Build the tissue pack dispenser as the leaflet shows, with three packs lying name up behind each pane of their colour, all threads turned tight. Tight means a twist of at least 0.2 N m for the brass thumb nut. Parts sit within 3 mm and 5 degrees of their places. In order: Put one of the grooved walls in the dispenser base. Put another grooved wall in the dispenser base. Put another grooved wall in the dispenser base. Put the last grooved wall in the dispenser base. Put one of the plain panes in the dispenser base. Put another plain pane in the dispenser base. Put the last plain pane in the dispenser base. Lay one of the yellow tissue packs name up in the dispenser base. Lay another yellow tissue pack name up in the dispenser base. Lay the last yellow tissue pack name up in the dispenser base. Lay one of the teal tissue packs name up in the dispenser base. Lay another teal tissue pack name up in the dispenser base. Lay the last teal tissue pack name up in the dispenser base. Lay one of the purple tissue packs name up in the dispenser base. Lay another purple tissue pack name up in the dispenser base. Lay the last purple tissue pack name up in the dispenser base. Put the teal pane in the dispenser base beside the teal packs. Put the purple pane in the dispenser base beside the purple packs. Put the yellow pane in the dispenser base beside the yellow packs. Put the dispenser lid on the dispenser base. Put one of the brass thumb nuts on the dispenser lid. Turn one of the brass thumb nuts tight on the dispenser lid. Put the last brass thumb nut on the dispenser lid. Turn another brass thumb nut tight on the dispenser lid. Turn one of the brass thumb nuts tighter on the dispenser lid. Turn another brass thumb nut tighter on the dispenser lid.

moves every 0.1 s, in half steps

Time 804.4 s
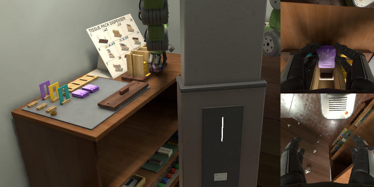C524 R592628612500600500400500498126t518426647i518574647m482574647r482426647e616586541 L513656685492600505449500414033t518525646i518476646m482474647r482525647e512594605

Lt500501500r500498499
Lt500503501i500496501m500499500r500502500
Lt500509501i500491501m500493500r500508500
Lt500512500i500487500m500489499r500511500
Li500489500m500489500r500510500
Lm500493500
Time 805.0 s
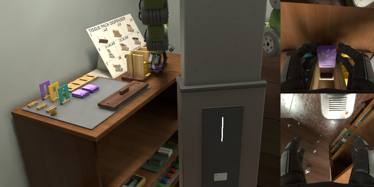C524 R592628612500600500400500498126t518426647i518574647m482574647r482426647e616586541 L513656685492600505449500414056t518536647i518465647m482465647r482535647e512594605

Lm500497500r500503500
hold
hold
L499492498
L499484498
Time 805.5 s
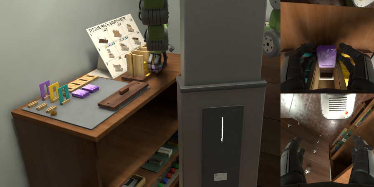C524 R592628612500600500400500498126t518426647i518574647m482574647r482426647e616586541 L513656685492600505449500414060t518538646i518462647m482462647r482538647e512594605

L500478500
L500480500
L499488498
hold
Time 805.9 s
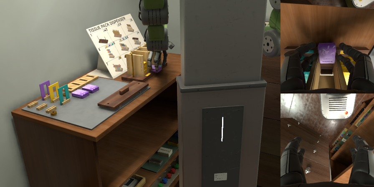C524 R592628612500600500400500498126t518426647i518574647m482574647r482426647e616586541 L513652685492600505449500414060t518538646i518462647m482462647r482538647e512594605

hold
hold
L499494485t500494500i500506500m500506500r500494500
L498490465499504498500t500489500i500511500m500511500r500489500
